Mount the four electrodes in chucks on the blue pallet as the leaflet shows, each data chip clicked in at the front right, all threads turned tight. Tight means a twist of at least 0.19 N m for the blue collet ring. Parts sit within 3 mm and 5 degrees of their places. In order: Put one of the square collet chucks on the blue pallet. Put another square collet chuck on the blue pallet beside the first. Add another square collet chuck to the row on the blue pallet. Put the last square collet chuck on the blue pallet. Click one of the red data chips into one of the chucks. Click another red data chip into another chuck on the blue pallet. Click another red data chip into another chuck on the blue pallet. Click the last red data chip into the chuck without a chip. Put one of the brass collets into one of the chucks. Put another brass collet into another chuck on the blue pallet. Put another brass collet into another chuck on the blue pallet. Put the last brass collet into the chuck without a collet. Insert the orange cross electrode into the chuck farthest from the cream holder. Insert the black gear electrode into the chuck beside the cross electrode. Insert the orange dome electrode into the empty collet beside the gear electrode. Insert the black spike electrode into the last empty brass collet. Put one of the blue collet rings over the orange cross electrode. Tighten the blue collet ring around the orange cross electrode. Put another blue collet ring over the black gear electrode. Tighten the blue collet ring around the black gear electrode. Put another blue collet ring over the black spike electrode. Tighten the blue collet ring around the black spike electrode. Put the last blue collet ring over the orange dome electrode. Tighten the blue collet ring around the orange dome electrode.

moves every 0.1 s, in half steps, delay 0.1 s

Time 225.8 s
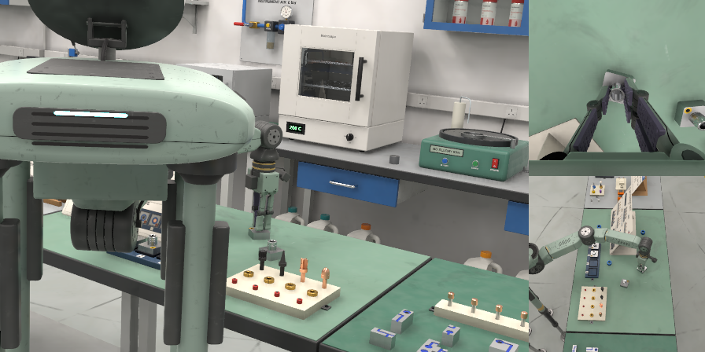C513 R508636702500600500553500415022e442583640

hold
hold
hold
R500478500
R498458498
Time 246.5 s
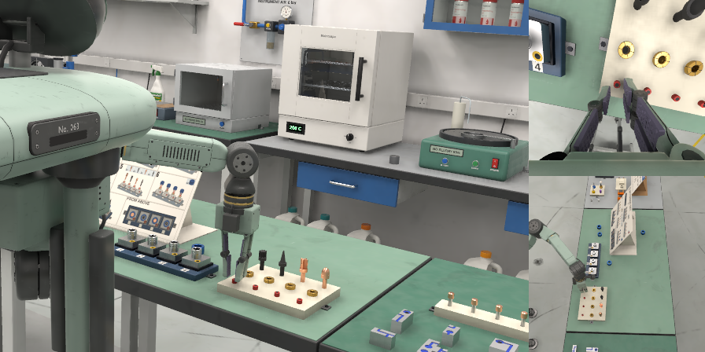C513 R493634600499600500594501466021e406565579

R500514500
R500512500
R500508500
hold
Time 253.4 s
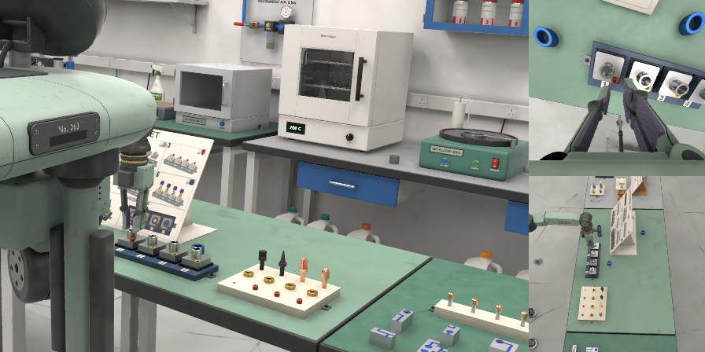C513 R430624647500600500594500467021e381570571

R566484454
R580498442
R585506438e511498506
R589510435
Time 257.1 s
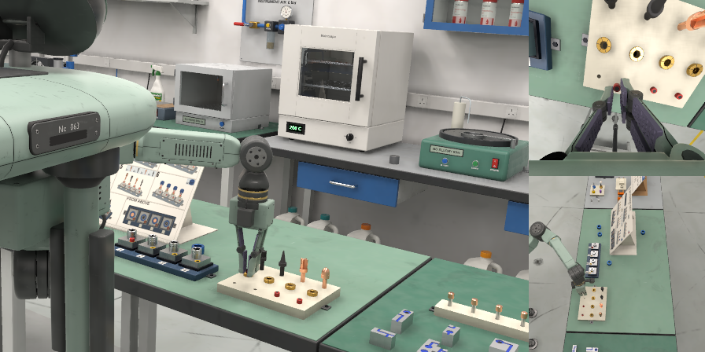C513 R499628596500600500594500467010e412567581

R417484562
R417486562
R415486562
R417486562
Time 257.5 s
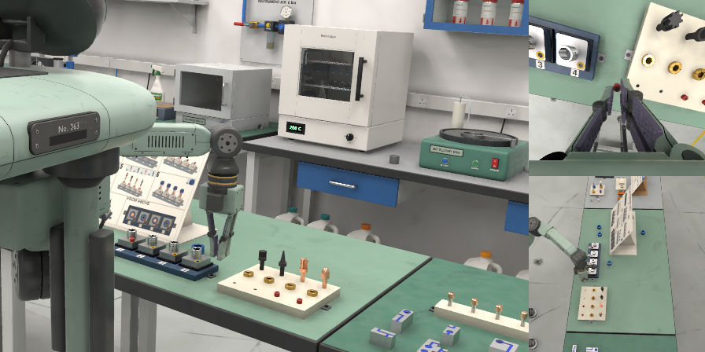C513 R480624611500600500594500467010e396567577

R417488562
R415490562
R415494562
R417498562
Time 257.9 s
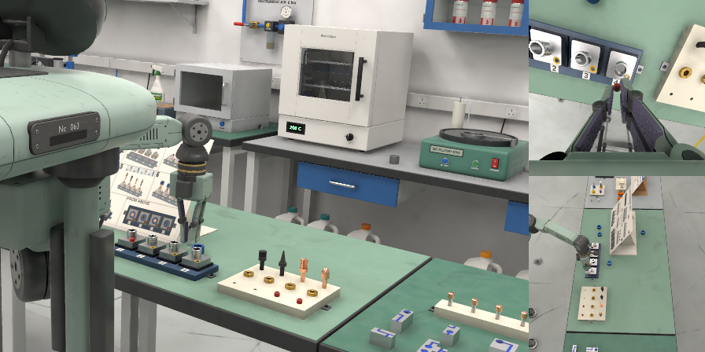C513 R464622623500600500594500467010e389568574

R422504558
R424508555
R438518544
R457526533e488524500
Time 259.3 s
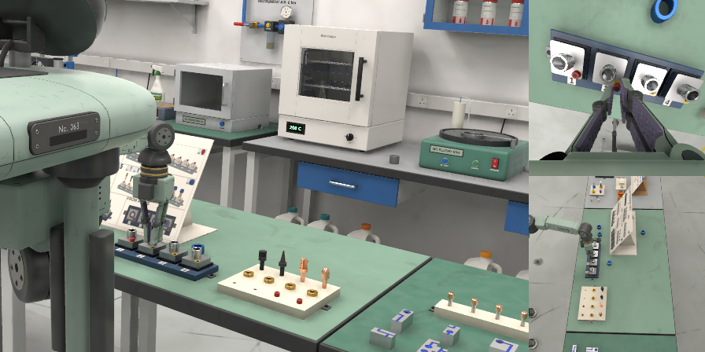C513 R443630638500600500594500467010e381575573

R500510500
R500510500
R500510500
R500512500
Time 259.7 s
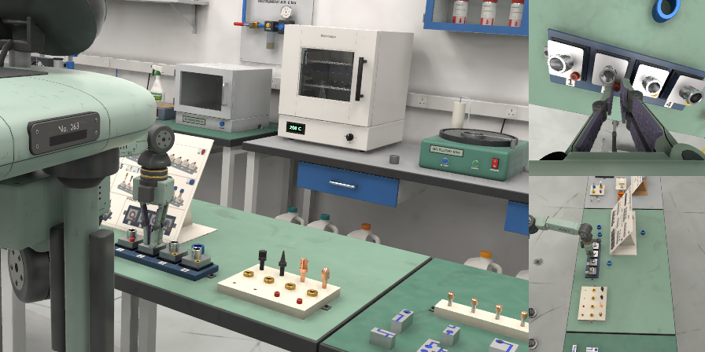C513 R443631639500600500594500467010e381575573

R500516500
R500518500
R500518500
hold
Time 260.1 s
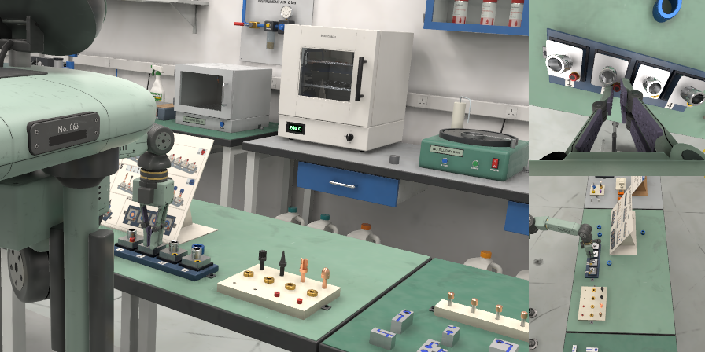C513 R443632638500600501594500467010e381576573

hold
hold
R500504500
R500498500
R500496500
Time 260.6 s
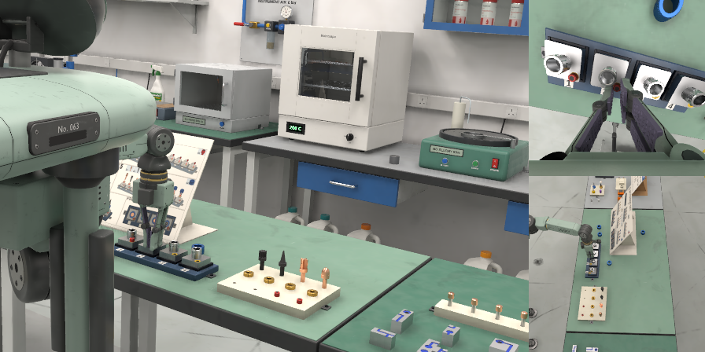C513 R443633639500600500594500467010e381576573

hold
hold
hold
R500498500500500500510
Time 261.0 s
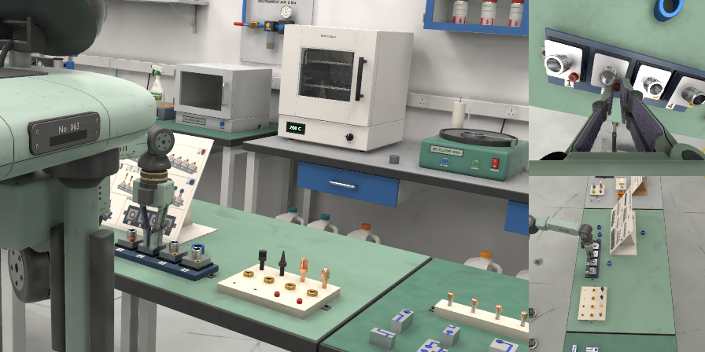C513 R443632639500600500594500467010e381576573

hold
hold
hold
R500500500
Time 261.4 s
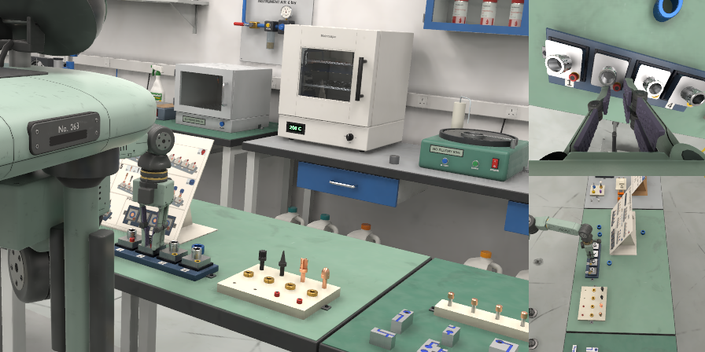C513 R443632639500600500594500467021e381576573

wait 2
R502478498
R504458497
R520456484
R540470471
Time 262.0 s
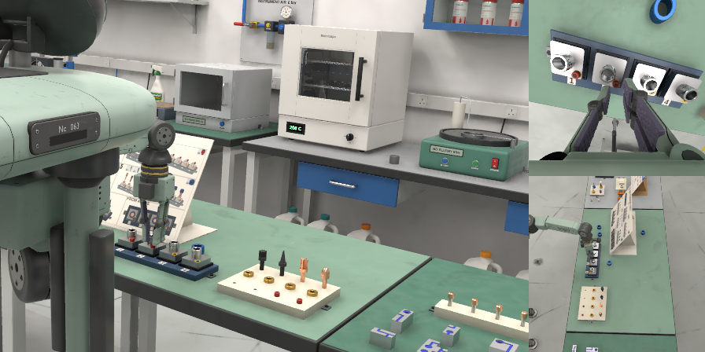C513 R443628638500600500594500467021e382574572

R564484456
R578496444
R587502437
R589502433
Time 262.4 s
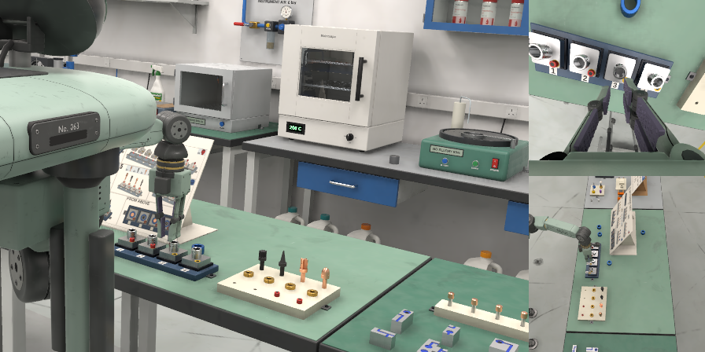C513 R458624628500600500594500467021e387570574

R591504433
R589506435
R593506433
R591506433
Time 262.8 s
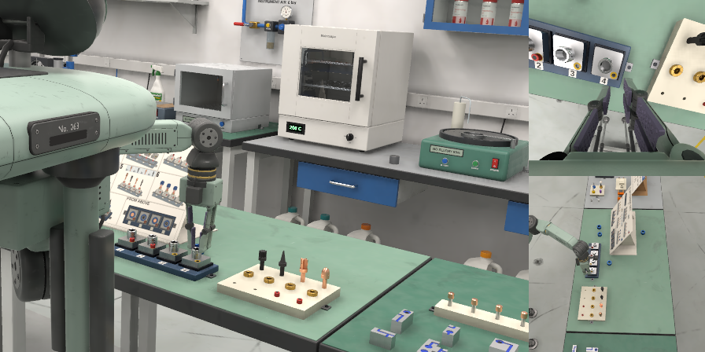C513 R477625613499600500594501467021e396568577

R589508435
R591510433
R591508435
R591508433
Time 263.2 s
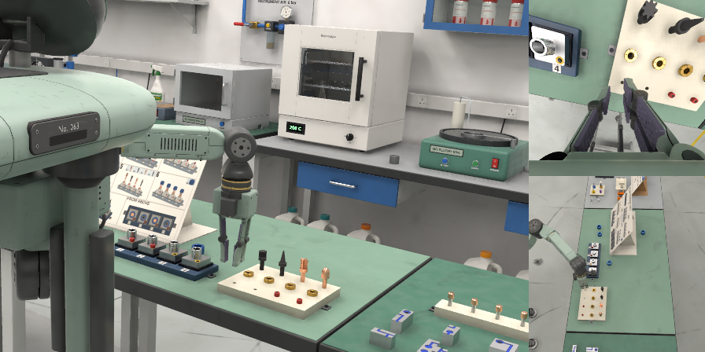C513 R496626599499600500594501467021e411566581

R582510440
R574514445e565510508
R553524463
R536536474
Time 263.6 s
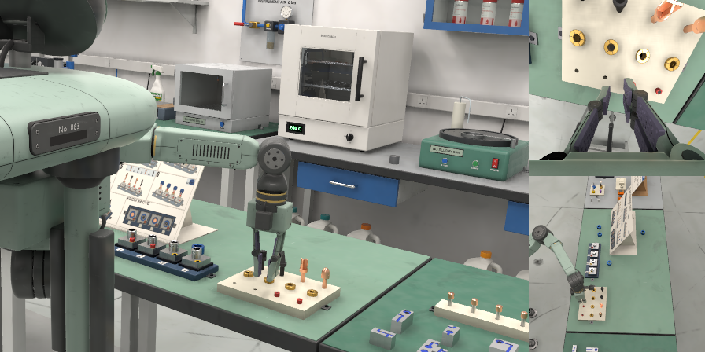C513 R512628588499600500594501467021e422567582

R515538490
R504534497
R500520500
hold
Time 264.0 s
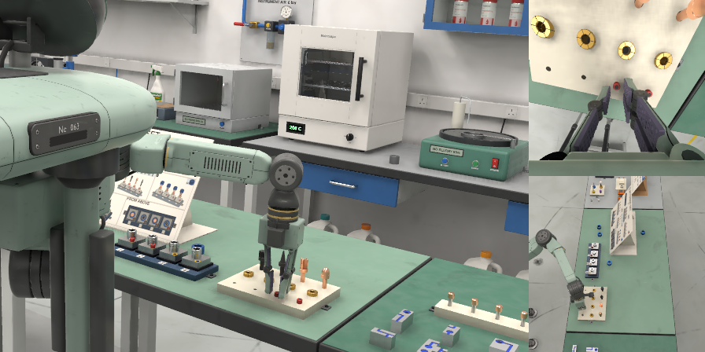C513 R517636585499600500594501467021e427570583

hold
R500500500500500500479
hold
hold
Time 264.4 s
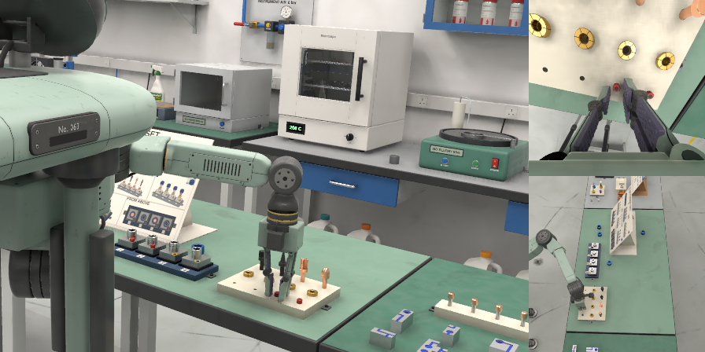C513 R517637585500600500594500467018e427571583

hold
hold
hold
hold
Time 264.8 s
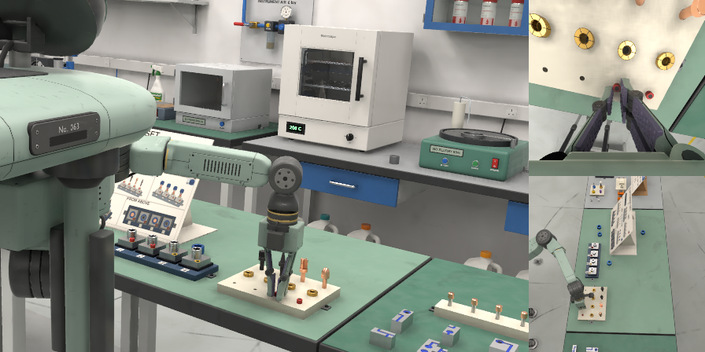C513 R517637585500600500594500467011e427571583

hold
R498478502
R493456505
R475454519
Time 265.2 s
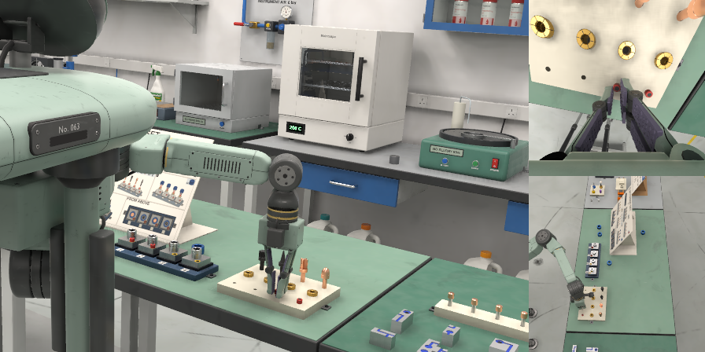C513 R516632585500600500594500467010e426568583

R453470534
R431480552
R417486562
R411488565
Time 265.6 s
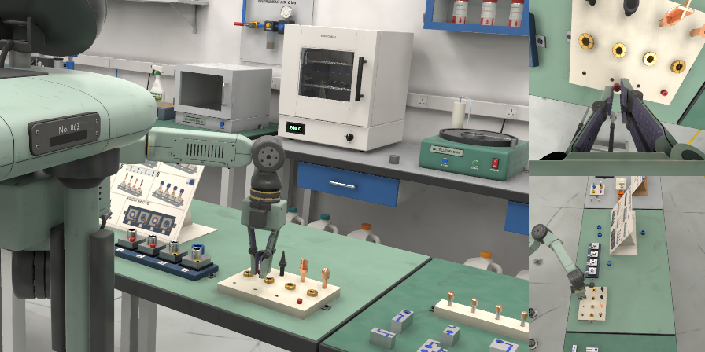C513 R503627595500600500594500467010e413567581

R409488567
R411488567
R411488567
R409488567
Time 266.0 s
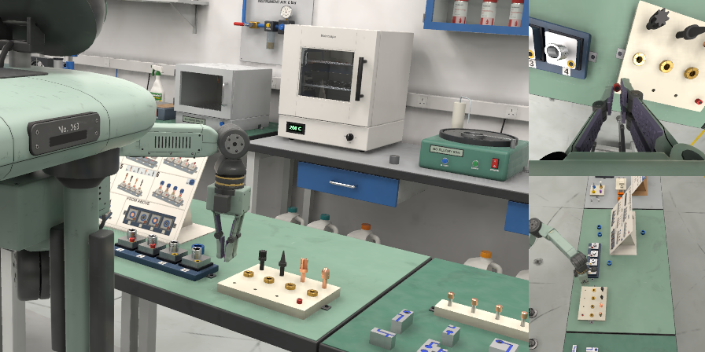C513 R485625608500600500594500467010e402567579

R411488565
R413494565
R419502562
R431514552
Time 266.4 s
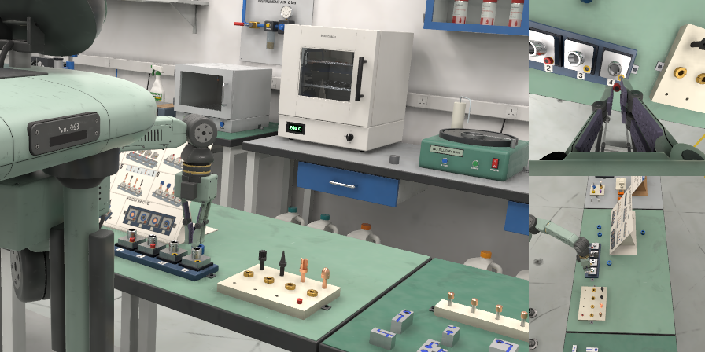C513 R465623623500600499594500467010e389569575

R446524539
R469530524
R489528511
R498518502
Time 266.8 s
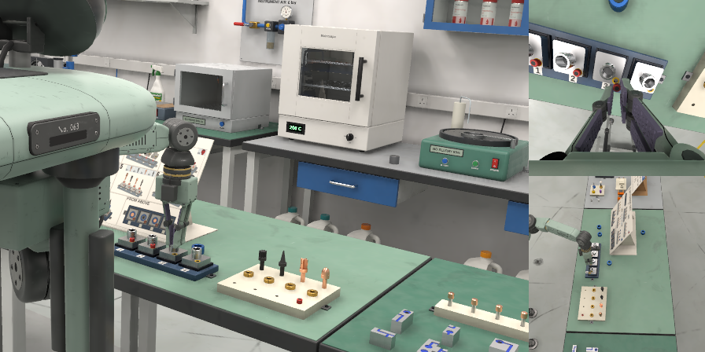C513 R457629629500600500594500467010e386572574

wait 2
R500500500
hold
R500504500
R500506500
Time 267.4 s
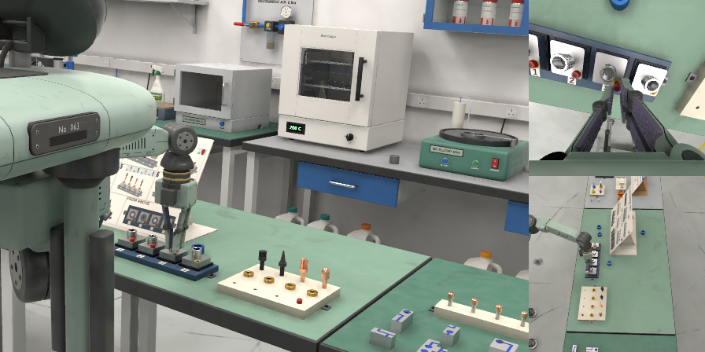C513 R457629629500600500594500467010e385572574

R500508500
R500510500
R500510500
R500510500
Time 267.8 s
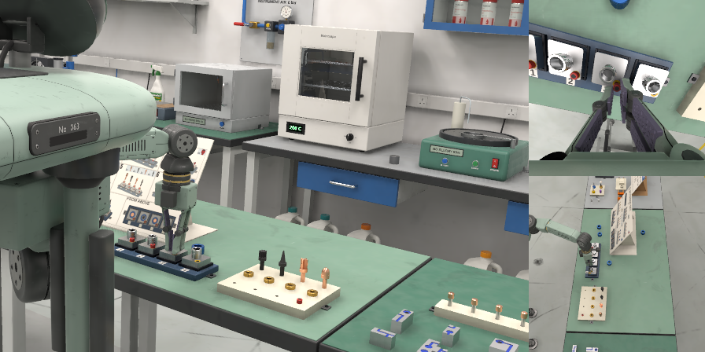C513 R457631629499600500594500467011e385573574

R500512500
R500514500
R500518500
R500520500
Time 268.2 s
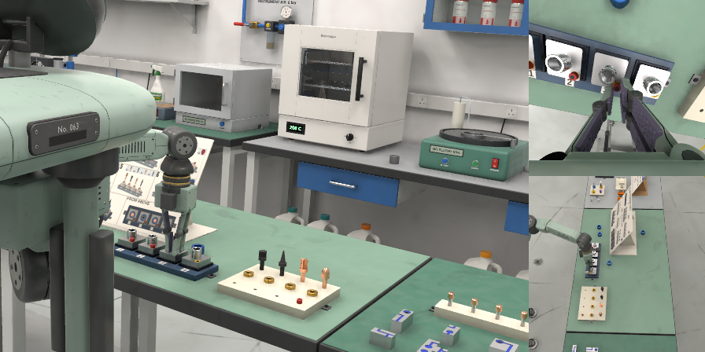C513 R457632629500600500594501467010e385573574

hold
hold
R500504500
R500498500
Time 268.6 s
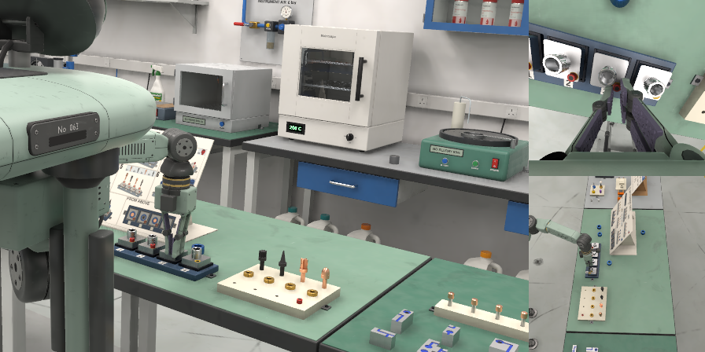C513 R457633629500600500594500467010e385574574

R500496500
hold
hold
R500496500500500500510
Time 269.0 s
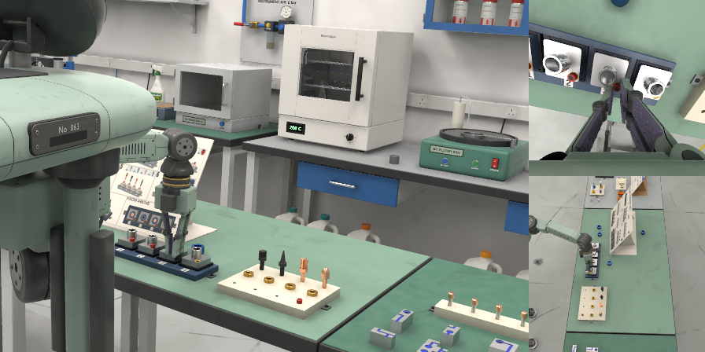C513 R457633629499600500594500467010e385574574

hold
hold
hold
hold
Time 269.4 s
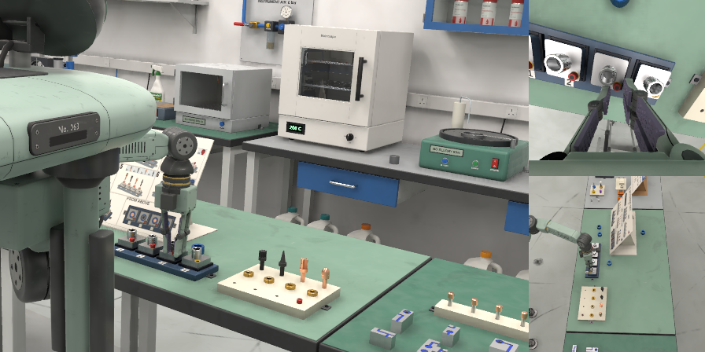C513 R457632629499600500594500467021e385573574

hold
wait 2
R500480500
R504460499
R518456486
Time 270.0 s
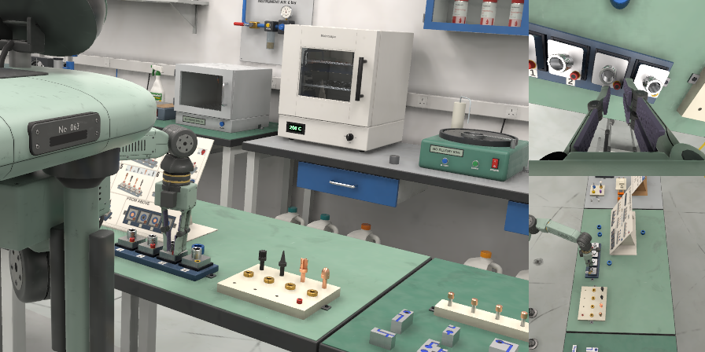C513 R457629629500600500594500467021e385573574

R536470472e514490504
R560482457
R575494447
R585502438
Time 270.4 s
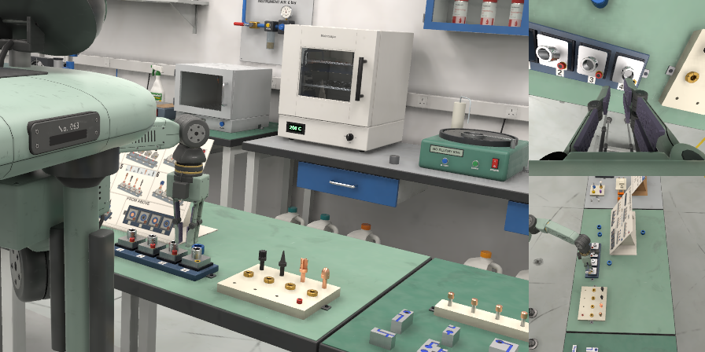C513 R466624622500600500594500467021e389570575

R587506435
R589506435
R591506435
R589508435
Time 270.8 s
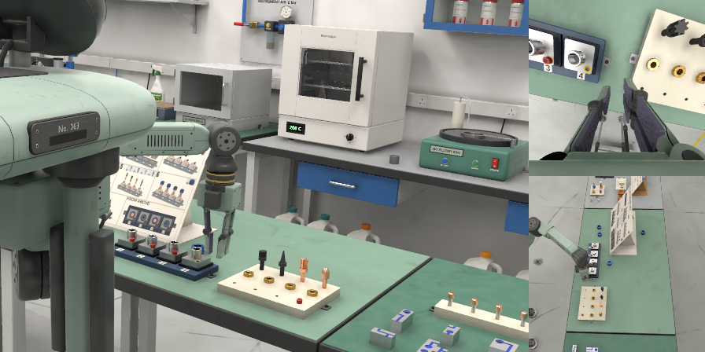C513 R487625607499600500594501467021e402567579

R589508435
R589506435
R591506433
R589506435
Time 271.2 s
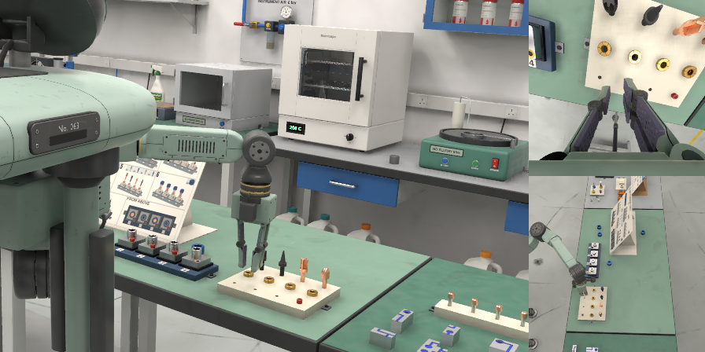C513 R507626593499600500594501467021e418566582

R585506438
R580508442500502498500
R571514449
R551526462
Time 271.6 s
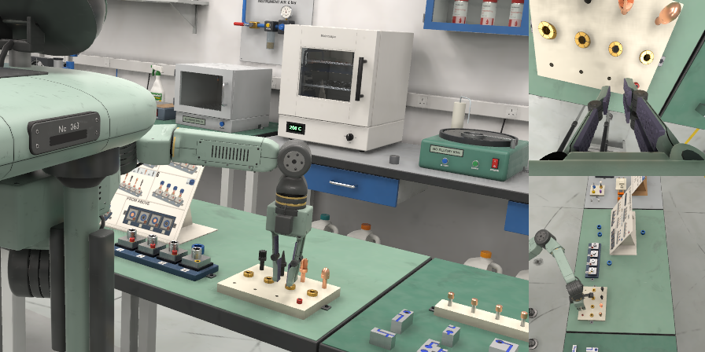C513 R522628582499600500594501466021e430566582

R531536476
R513538490
R504532497
R500520502
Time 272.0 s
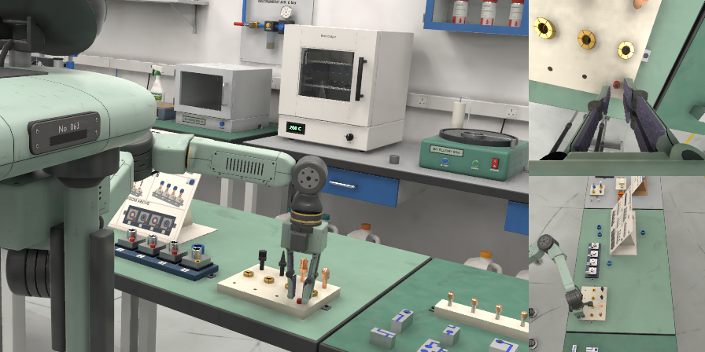C513 R528636577499600500594501466021e438569582

hold
hold
hold
hold
R500500500500500500479
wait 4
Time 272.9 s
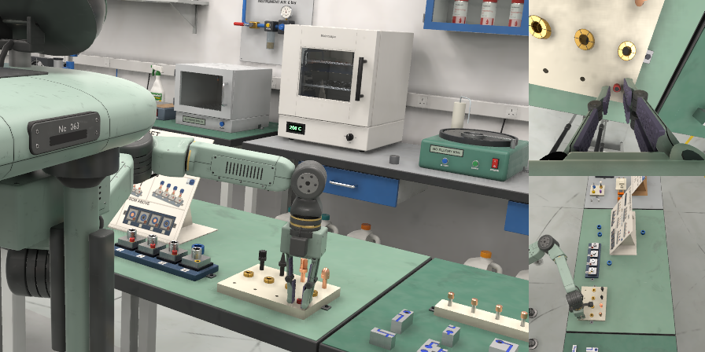C513 R528637577500600500594500466021e438570582

hold
hold
hold
hold
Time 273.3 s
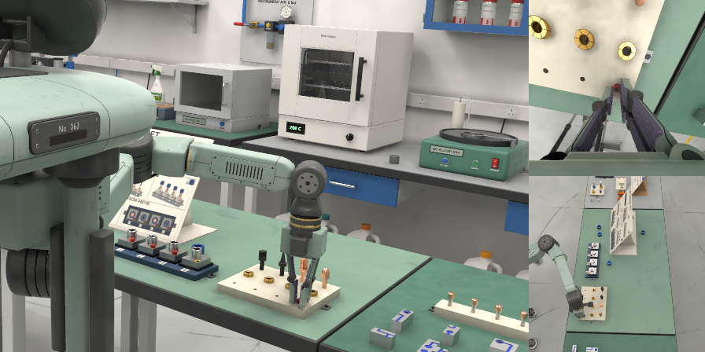C513 R528637577500600500594500466011e438570582

hold
hold
hold
R500478500
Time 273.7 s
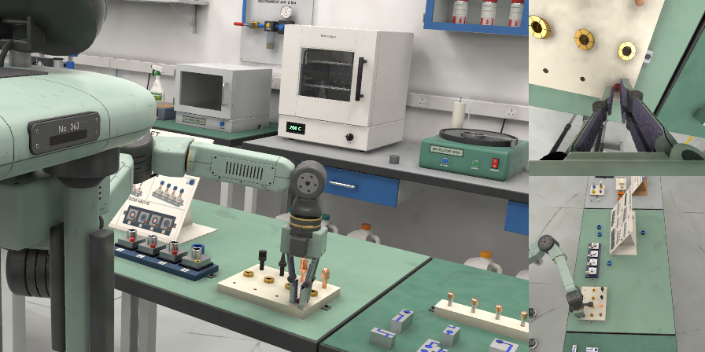C513 R528637577500600500594500466010e438570582

R496460501
R480458514
R462468529
R442476545e441500504
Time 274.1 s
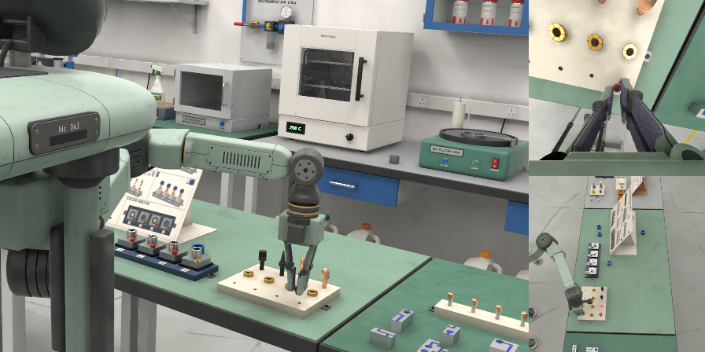C513 R525630579500600500594500466010e436567582

R429482553e429502503
R420486558
R417486562
R420484560
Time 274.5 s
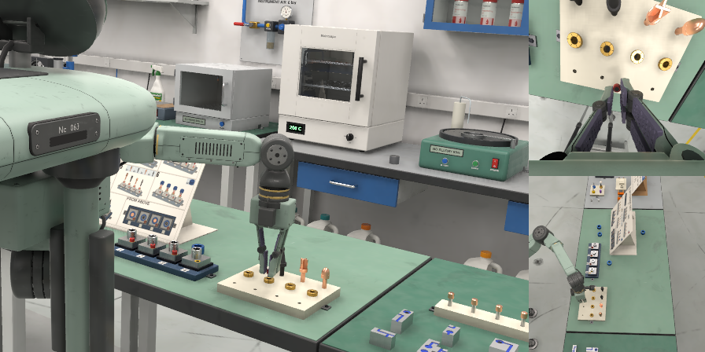C513 R510626591500600500594500466010e422566582

R419484562
R419486562
R417486562
R420486560
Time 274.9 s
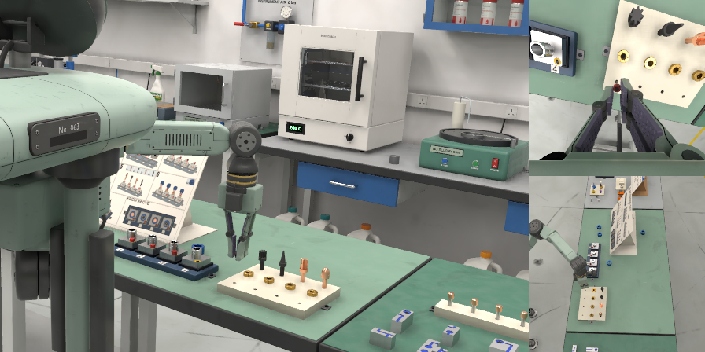C513 R492622604500600500594500466010e407566580

R422488560
R428498555
R440510545
R458526531
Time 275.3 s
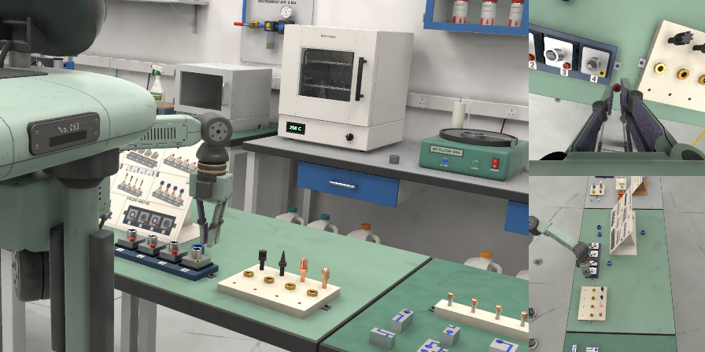C513 R476621616500600500594500466010e396567577

R473538521
R489538509
R498528502
R500516500
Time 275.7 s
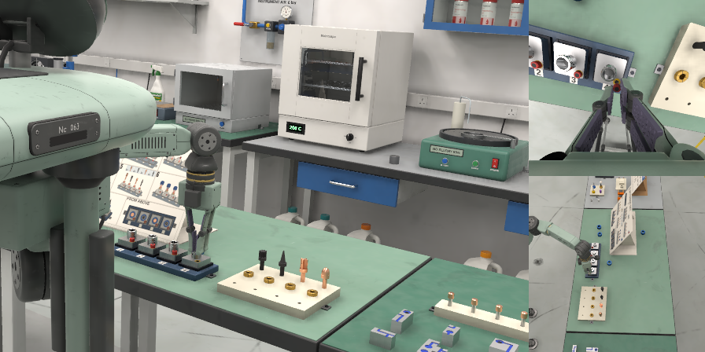C513 R471629620500600500594500466010e392571577

R500506500
hold
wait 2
R500502500
R500506500
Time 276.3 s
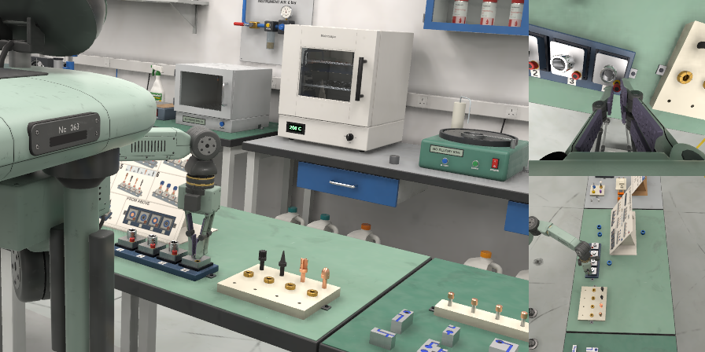C513 R471629620500600500594500466010e392571577

R500508500
R500508500
R500510500
R500510500
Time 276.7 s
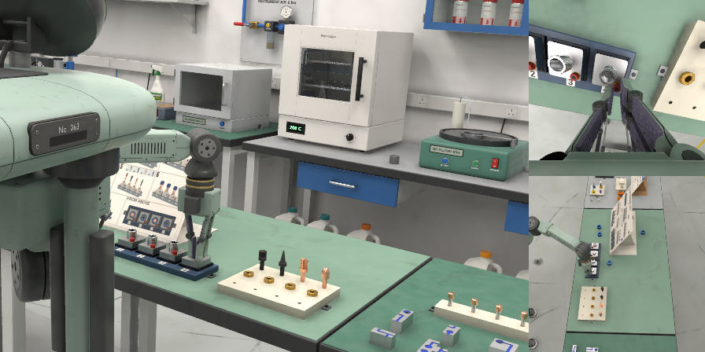C513 R471631620500600500594500466010e392572577

R500510500
R500514500
R500516500
R500518500
